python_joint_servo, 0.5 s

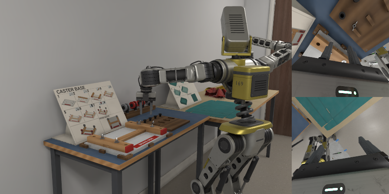R joints 23 109 0 114 -63 103 -156, 292 -408 319, 0 0 -100, 0 -100 0, 110. L joints 73 84 -81 117 85 -84 -4, 350 376 100, 0 0 -100, -61 -79 0, 46. Torso joints 399. Base. Camera -991 1247 506, 82 -53 -19, -54 -84 0
right.servo_j([0.405, 1.907, -0.001, 1.996, -1.103, 1.806, -2.731])
right.gripper.move(0.110)
left.servo_j([1.270, 1.468, -1.409, 2.044, 1.480, -1.459, -0.074])
left.gripper.move(0.046)
torso.move(0.399)
base.move(0.000, 0.000, 0.000)

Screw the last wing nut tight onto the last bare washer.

right.servo_j([0.404, 1.909, 0.003, 1.994, -1.100, 1.808, -2.731])
left.servo_j([1.320, 1.322, -1.507, 2.044, 1.430, -1.432, 1.029])
torso.move(0.398)
